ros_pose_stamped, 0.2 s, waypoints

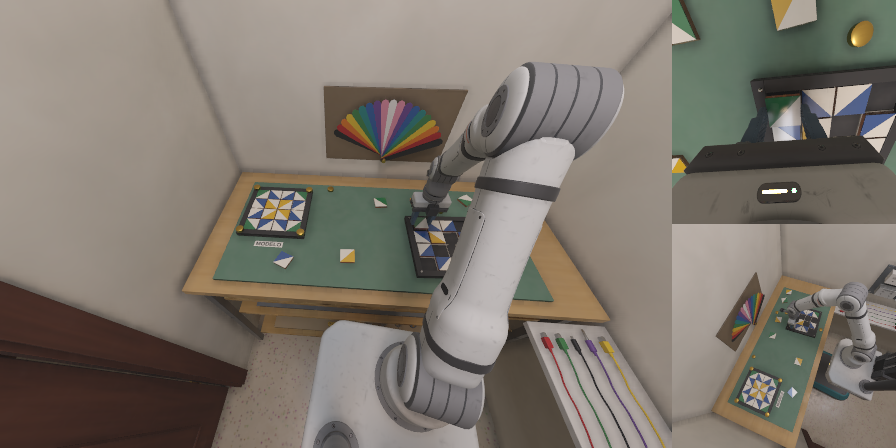R 544 -55 55, 0 0 -100, 13 -99 0, 47. Base. Camera -2 162 672, 61 10 -78, 16 -99 0
pose: {position: {x: 0.5444, y: -0.0549, z: 0.0554}, orientation: {x: 0.998, y: 0.066, z: 0.002, w: 0.000}}
gripper: {position: 0.0468}
base: {forward: 0.0000, left: 0.0000, turn_left: 0.000}

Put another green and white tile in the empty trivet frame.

pose: {position: {x: 0.5458, y: -0.0544, z: 0.0530}, orientation: {x: 0.998, y: 0.063, z: 0.001, w: 0.001}}
gripper: {position: 0.0368}
base: {forward: 0.0006, left: 0.0000, turn_left: 0.000}
